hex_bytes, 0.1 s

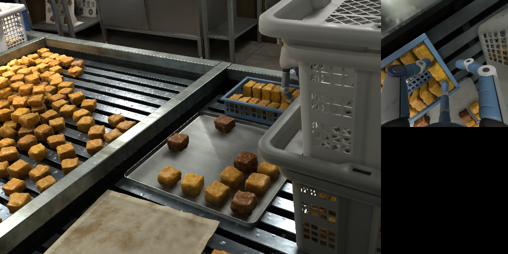R 259 522 985, 26 95 -17, -9 -15 -98, 56, tips 0 -39 146, 29 17 145, -31 19 147. Base. Camera 590, -5 51 86, 100 10 0

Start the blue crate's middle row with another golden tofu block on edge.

81182B78F7F180580C9978008137FF80C805801800800800800800800
